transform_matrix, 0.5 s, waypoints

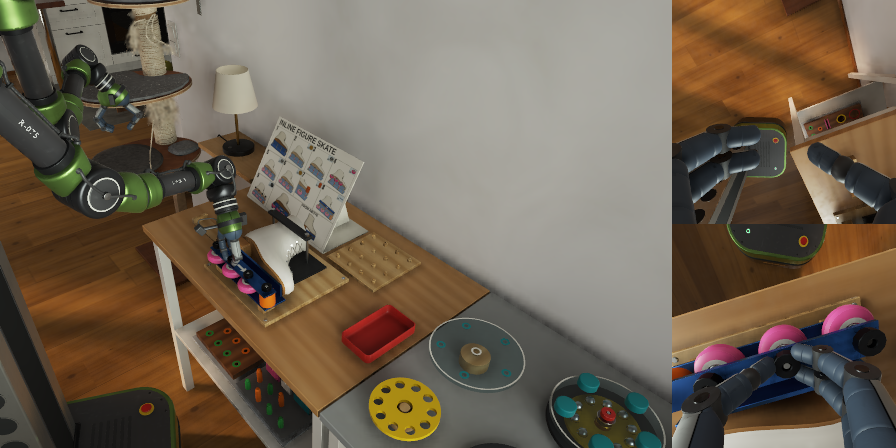R 475 40 104, -1 6 -100, -23 97 6, 14, tips 0 -16 144, 12 15 146, -12 16 147. L 203 600 249, 0 0 -100, 100 -7 0, 38, tips 0 28 129, 12 -27 131, -12 -27 130. Base. Camera 406 -1079 960, 25 79 -56, 96 -28 3
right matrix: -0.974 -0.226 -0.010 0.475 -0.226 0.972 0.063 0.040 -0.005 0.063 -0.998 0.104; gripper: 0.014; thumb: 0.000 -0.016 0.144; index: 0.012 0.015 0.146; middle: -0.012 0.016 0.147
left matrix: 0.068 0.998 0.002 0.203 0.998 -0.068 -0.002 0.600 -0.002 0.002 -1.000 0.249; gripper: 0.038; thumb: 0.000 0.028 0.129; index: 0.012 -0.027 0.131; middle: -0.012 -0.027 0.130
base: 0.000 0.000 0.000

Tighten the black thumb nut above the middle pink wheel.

right matrix: -0.520 0.852 0.051 0.474 0.854 0.520 0.026 0.041 -0.004 0.057 -0.998 0.104; gripper: 0.000; thumb: 0.000 0.013 0.128; index: 0.012 -0.008 0.135; middle: -0.012 -0.009 0.135
left matrix: 0.068 0.998 0.001 0.204 0.998 -0.068 -0.002 0.601 -0.002 0.002 -1.000 0.249
